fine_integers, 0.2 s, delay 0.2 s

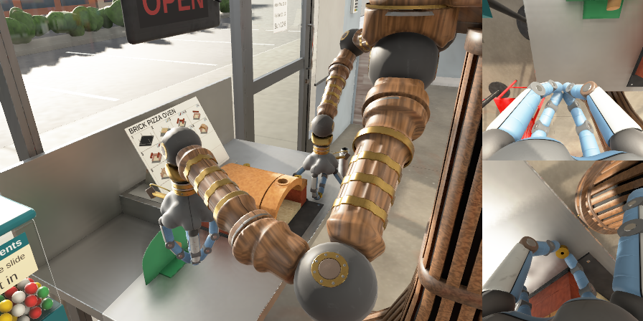R 384 -217 19, 0 0 -100, -1 100 0, 22, tips 0 -22 178, 141 0 162, 0 20 178, -141 0 162. L 451 478 199, 0 0 -100, 71 -71 0, 5, tips 0 12 179, 13 0 180, 0 -12 179, -14 0 180. Base. Camera -26 1026 787, 47 -77 -43, -86 -51 -4
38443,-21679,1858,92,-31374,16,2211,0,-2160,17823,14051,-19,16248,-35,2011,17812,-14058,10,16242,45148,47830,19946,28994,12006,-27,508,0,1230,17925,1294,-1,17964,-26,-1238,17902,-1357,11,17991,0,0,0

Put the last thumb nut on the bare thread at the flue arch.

38436,-21675,5597,86,-31374,14,642,0,-1209,17371,13124,-19,16956,-15,695,17083,-13131,10,16951,45138,47813,19962,29004,12008,-41,402,0,1166,17892,1187,20,17914,51,-1203,17876,-1214,-8,17930,-8,-4,0
